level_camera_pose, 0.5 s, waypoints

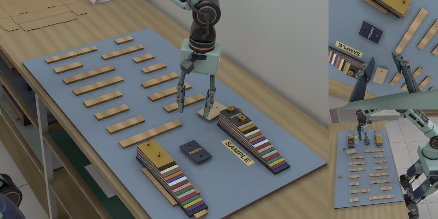R 122 786 1072, -1 100 0, -98 -1 20, 55. Base. Camera 894, 3 60 80, 100 -5 0
R531696518499600500402499520055 B500500500

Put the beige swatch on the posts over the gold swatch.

R547698543500600500428500569055
